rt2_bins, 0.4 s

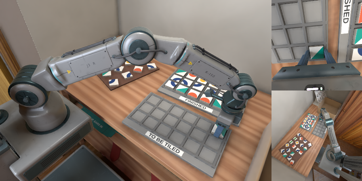R 474 -541 850, -1 0 -100, 100 6 -1, 51. Base. Camera -75 -561 1456, 57 47 -67, 64 -77 0

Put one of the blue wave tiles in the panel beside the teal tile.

0 135 145 155 128 128 139 137 128 128 128
